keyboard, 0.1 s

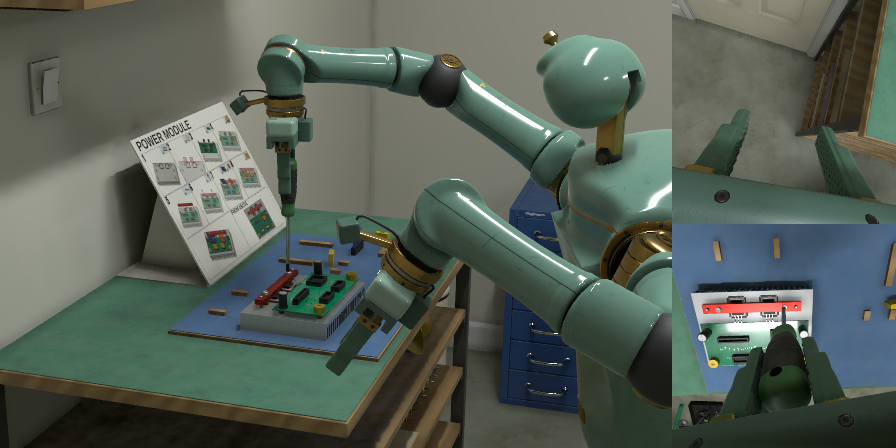R -81 482 1860, 2 100 0, 12 -1 99, 33. L 15 519 1220, -54 83 13, 24 1 97, 60. Camera 702, 0 29 96, 100 -1 0

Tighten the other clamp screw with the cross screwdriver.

R> e7 x6
